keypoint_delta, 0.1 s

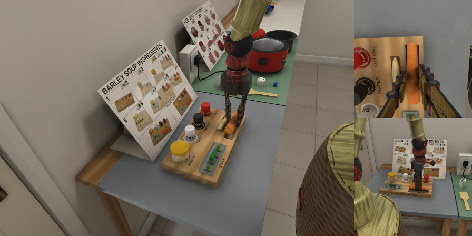R 156 548 662, 1 100 -1, 89 -1 -46, 24. Camera 618, -6 62 78, 100 9 0

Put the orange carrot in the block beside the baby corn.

R499504498509500496492501505
